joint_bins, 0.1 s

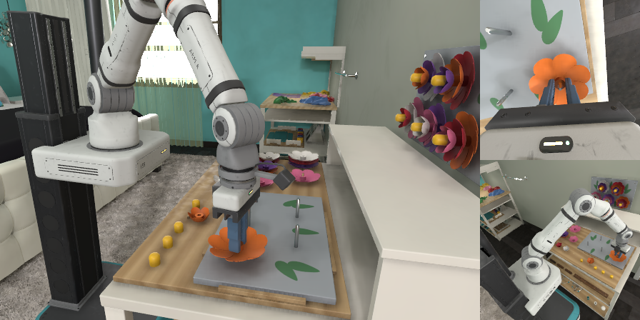R joints 38 43 97 3 38 -27, 565 -351 826, 0 0 -100, -23 -97 0, 20. Torso joints 488. Base. Camera 647 -823 1148, -16 94 -32, 99 17 1

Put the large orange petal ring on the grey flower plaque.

128 129 129 128 127 128 23 128 128 128 128
